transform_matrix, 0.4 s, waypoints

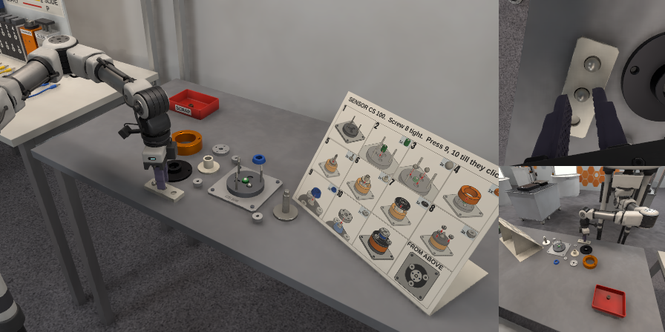R 541 -233 36, 0 0 -100, 86 50 0, 22. Base. Camera -76 -910 693, 69 46 -57, 55 -83 0
matrix: -0.505 0.863 0.003 0.541 0.863 0.505 0.002 -0.233 0.000 0.004 -1.000 0.036; gripper: 0.022
base: 0.000 0.000 0.000

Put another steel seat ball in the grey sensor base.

matrix: -0.503 0.864 0.004 0.541 0.864 0.503 0.002 -0.233 0.000 0.004 -1.000 0.024
